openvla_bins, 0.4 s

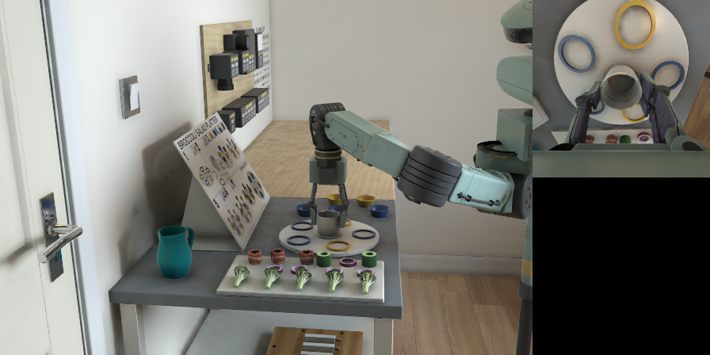R 151 98 1484, 3 96 27, 97 3 -22, 57. Base. Camera 545, -3 -96 -26

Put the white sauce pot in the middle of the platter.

128 129 128 128 128 128 154 128 128 128
